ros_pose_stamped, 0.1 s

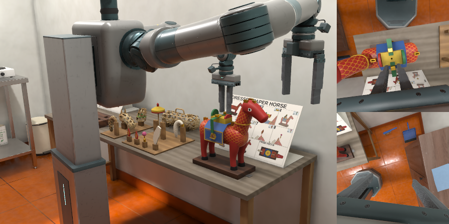R 383 -577 1173, 0 0 -100, -29 -96 0, 128. L 573 -54 989, -2 0 -100, -14 99 0, 27. Base. Camera -555 -1248 1427, 54 80 -26, 82 -57 -4
right_pose: {position: {x: 0.3830, y: -0.5774, z: 1.1730}, orientation: {x: -0.989, y: 0.148, z: 0.000, w: 0.001}}
right_gripper: {position: 0.1280}
left_pose: {position: {x: 0.5733, y: -0.0538, z: 0.9889}, orientation: {x: 0.068, y: -0.998, z: -0.001, w: 0.007}}
left_gripper: {position: 0.0271}
base: {forward: 0.0000, left: 0.0000, turn_left: 0.000}

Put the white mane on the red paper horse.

right_pose: {position: {x: 0.3830, y: -0.5774, z: 1.1730}, orientation: {x: -0.989, y: 0.149, z: -0.001, w: 0.000}}
left_pose: {position: {x: 0.5653, y: -0.0350, z: 1.0238}, orientation: {x: 0.111, y: -0.994, z: -0.001, w: 0.008}}
